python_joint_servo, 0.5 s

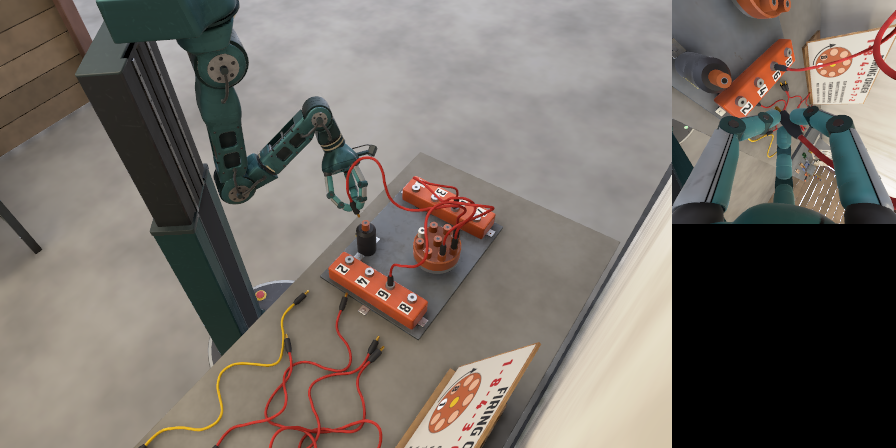R joints -21 -13 140 -16 -110 103, 328 -57 222, 25 -74 -62, -23 -67 71, 12, tips 0 -14 153, 15 9 151, -11 6 149. Torso joints 814. Base. Camera 352 -909 1180, -5 64 -77, 100 -1 -8
arm.servo_j([-0.367, -0.232, 2.437, -0.271, -1.916, 1.801])
arm.gripper.move(0.012)
arm.move_thumb(0.000, -0.014, 0.153)
arm.move_index(0.015, 0.009, 0.151)
arm.move_middle(-0.011, 0.006, 0.149)
torso.move(0.814)
base.move(0.000, 0.000, 0.000)

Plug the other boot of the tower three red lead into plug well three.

arm.servo_j([-0.638, -0.091, 2.346, -0.255, -1.924, 1.919])
arm.gripper.move(0.000)
arm.move_thumb(0.000, -0.011, 0.152)
arm.move_index(-0.004, -0.003, 0.139)
arm.move_middle(0.005, -0.003, 0.138)
